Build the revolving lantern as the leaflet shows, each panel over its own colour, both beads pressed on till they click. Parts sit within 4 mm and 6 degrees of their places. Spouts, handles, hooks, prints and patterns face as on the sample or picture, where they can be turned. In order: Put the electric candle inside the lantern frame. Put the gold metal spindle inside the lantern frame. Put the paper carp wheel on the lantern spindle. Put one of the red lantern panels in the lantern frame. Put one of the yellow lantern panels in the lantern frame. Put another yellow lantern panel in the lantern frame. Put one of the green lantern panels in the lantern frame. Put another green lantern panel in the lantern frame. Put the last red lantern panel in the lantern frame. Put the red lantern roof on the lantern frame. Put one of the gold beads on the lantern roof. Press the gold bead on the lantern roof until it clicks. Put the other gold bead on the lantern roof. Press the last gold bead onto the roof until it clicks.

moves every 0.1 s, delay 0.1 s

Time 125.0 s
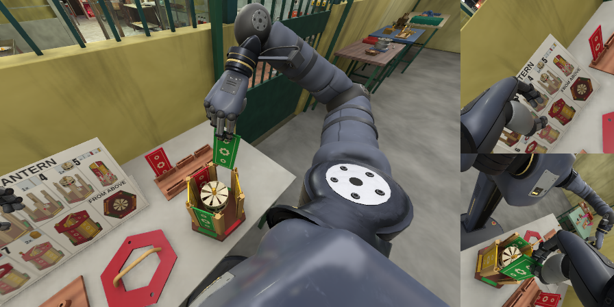C548 R503565327487599502463497407000t515538624i523553626m506554625r490543556l478542551e583556348 L389581283500600500537500407024t515473624i523434626m506434625r490460566l478461559e379545182

R503507499
R502508499
R500508500
hold
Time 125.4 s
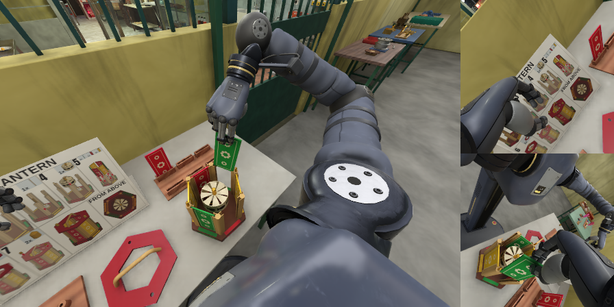C548 R504569326487599502463497407000t515538624i523553626m506554625r490543556l478542551e585556347 L389581283500600500537500407024t515473624i523434626m506434625r490460566l478461559e379545182

R500501500
hold
hold
hold
R497506502499500497500
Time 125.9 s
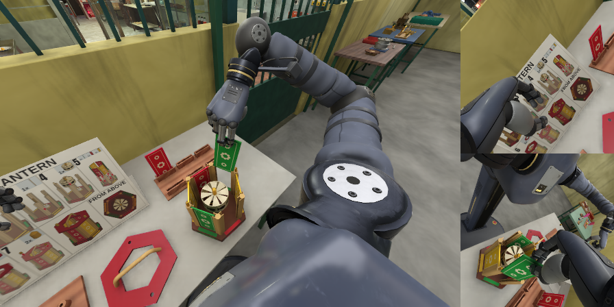C548 R503570327487599502463497407000t515538624i523553626m506554625r490543556l478542551e585556347 L389581283500600500537500407024t515473624i523434626m506434625r490460566l478461559e379545182

R493514504497500495500
R489524507495499493500
R487533508495499491500
R491541505497500493500
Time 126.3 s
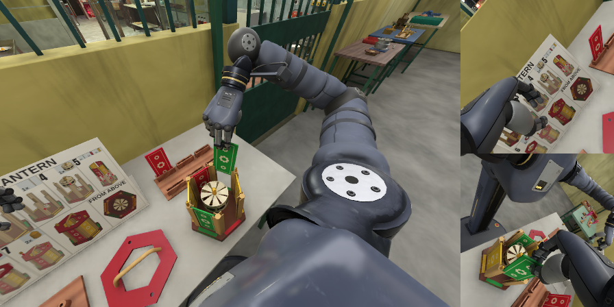C548 R501576328493600498463496407000t515538624i523553626m506554625r490543556l478542551e581559349 L389581283500600500537500407024t515473624i523434626m506434625r490460566l478461559e379545182

R496546502
R500544500500500500500e508506495
R501539500
R501531500
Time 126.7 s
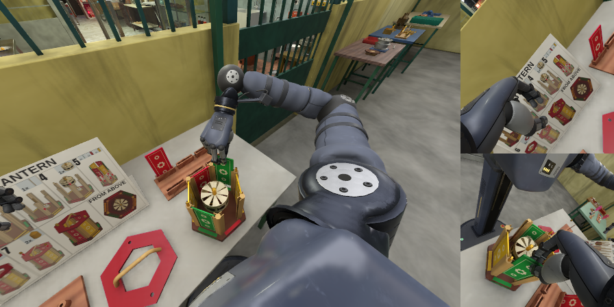C548 R499594329500600495463495407000t515538624i523553626m506554625r490543556l478542551e580564349 L389581283500600500537500407024t515473624i523434626m506434625r490460566l478461559e379545182

R500523500
R500515500
R500510500
hold
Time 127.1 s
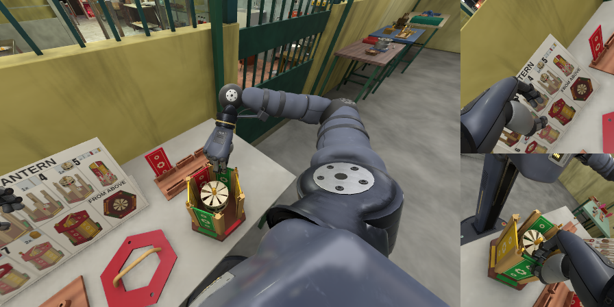C548 R499605329500600495463495407000t515538624i523553626m506554625r490543556l478542551e582566348 L389581283500600500537500407024t515473624i523434626m506434625r490460566l478461559e379545182

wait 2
Rt501504499i500497499m500498499
R500500499t500501500i500499500m500499500
Rt500498500i500502500m500502500
Rt500497500i500503500m500503500
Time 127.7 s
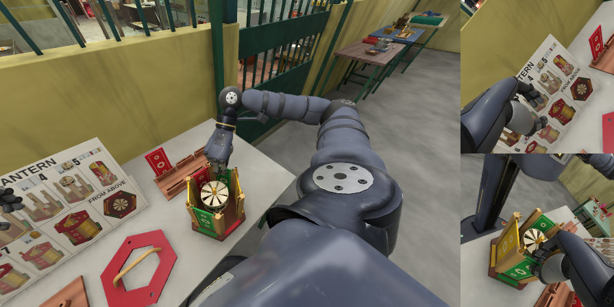C548 R499606329499600495463495407001t515538624i524553626m506554625r490543556l478542551e582566348 L389581283500600500537500407024t515473624i523434626m506434625r490460566l478461559e379545182

Rt500496500i500504500m500504500
Rt500495500i500507500m500505500r500499502l500499501
Rt500498500m500504500r500497503l501497503
Rt500499500m500503500r500498506l501498505
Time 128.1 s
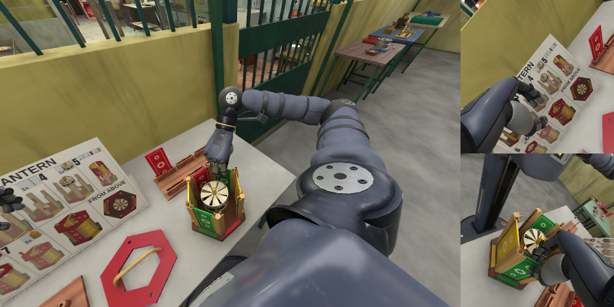C548 R499606329499600495463495407009t515534624i524557626m506558625r490543556l478542551e582566348 L389581283500600500537500407024t515473624i523434626m506434625r490460566l478461559e379545182

Rr500499504
Rr500500503l500500503
R500497500r500500502l500501503 L502500504t500498500i500502500m500501500
R500492500r500500502 L507500510500498500500t500494499i500504499m500503499r500500499l501500499
